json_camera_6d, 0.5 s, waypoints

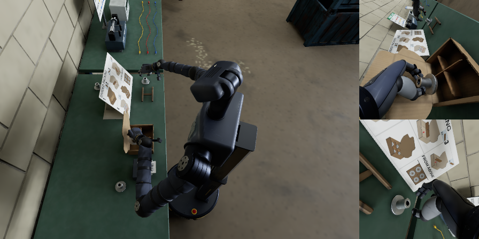R -283 -365 1607, -26 14 95, -96 0 -27, 36, tips 14 22 124, 23 72 125, 6 72 125, -10 40 66, -21 39 59. L -291 117 1250, -49 43 76, 25 90 -35, 25, tips 14 -27 124, 24 -68 125, 6 -67 125, -10 -43 55, -22 -42 51. Base. Camera 1284, 7 -52 -85
{"right": {"position": [-0.283, -0.365, 1.607], "rotation": [0.036, 0.991, -0.130, -0.964, 0.000, -0.267], "gripper": 0.036, "thumb": [0.014, 0.022, 0.124], "index": [0.023, 0.072, 0.125], "middle": [0.006, 0.072, 0.125], "ring": [-0.010, 0.040, 0.066], "little": [-0.021, 0.039, 0.059]}, "left": {"position": [-0.291, 0.117, 1.250], "rotation": [0.838, -0.020, 0.545, 0.250, 0.903, -0.350], "gripper": 0.025, "thumb": [0.014, -0.027, 0.124], "index": [0.024, -0.068, 0.125], "middle": [0.006, -0.067, 0.125], "ring": [-0.010, -0.043, 0.055], "little": [-0.022, -0.042, 0.051]}, "base": [0.000, 0.000, 0.000]}

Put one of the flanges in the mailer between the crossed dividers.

{"right": {"position": [-0.283, -0.365, 1.607], "rotation": [0.036, 0.991, -0.130, -0.964, 0.000, -0.267], "gripper": 0.036, "thumb": [0.015, 0.022, 0.124], "index": [0.023, 0.072, 0.125], "middle": [0.006, 0.072, 0.125], "ring": [-0.010, 0.040, 0.066], "little": [-0.021, 0.039, 0.059]}, "left": {"position": [-0.295, 0.128, 1.263], "rotation": [0.836, -0.012, 0.549, 0.242, 0.905, -0.350], "gripper": 0.010, "thumb": [0.015, -0.044, 0.119], "index": [0.022, -0.058, 0.123], "middle": [0.006, -0.060, 0.122], "ring": [-0.011, -0.044, 0.055], "little": [-0.022, -0.042, 0.051]}, "base": [0.000, 0.000, 0.000]}
